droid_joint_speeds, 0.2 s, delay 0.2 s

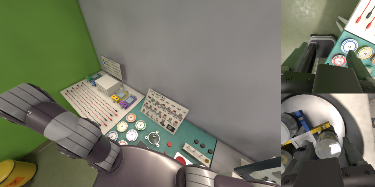R joints 90 61 -7 99 1 27 -142, 57 -630 965, 0 0 -100, 78 -62 0, 68. L joints 82 12 29 117 0 21 -2, 101 483 1068, 0 1 -100, 98 -18 0, 94. Torso joints 852. Base. Camera 16 20 1728, 66 18 -73, 26 -97 0

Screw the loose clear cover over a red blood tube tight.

[0.00, -0.03, 0.03, 0.00, -0.01, 0.01, -0.77, 0.47, 0.00, 0.00, 0.00, 0.00, 0.00, 0.00, 0.00, 0.00, 0.000, 0.000, 0.000, 0.00]
